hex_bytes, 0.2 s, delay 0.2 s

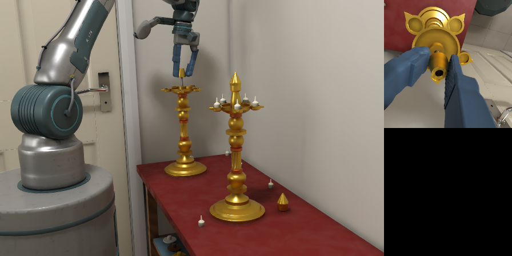R -55 163 1571, -14 99 -4, -96 -15 -25, 27. Base. Camera 520, -1 22 97, 100 3 0

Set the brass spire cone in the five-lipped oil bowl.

8037EE8B0800800800972800800800
